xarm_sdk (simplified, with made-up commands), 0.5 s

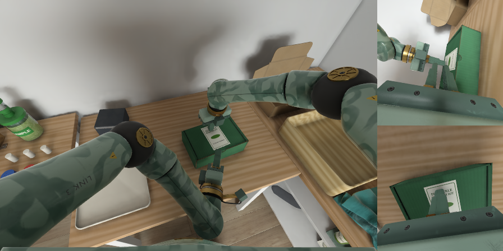R 547 -92 95, 10 4 -99, 38 -92 0, 0. L 399 -102 130, 96 -25 -9, -10 -4 -99, 14. Base. Head 0 52. Camera 116 0 653, 62 0 -79, 0 -100 0
right.set_servo_cartesian([547.0, -92.3, 95.0, 179.8, -6.3, 22.6])
right.set_gripper_position(0)
left.set_servo_cartesian([398.7, -101.6, 130.5, -95.1, -3.8, -104.2])
left.set_gripper_position(110)
base.move(0.0, 0.0, 0.0)
head.move(0.0, 51.7)

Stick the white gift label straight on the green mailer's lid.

right.set_servo_cartesian([513.2, -106.4, 85.9, 179.9, -6.3, 22.6])
left.set_servo_cartesian([398.1, -101.8, 130.8, -95.0, -3.8, -104.2])
base.move(0.0, -0.2, 0.0)
head.move(-0.1, 51.7)
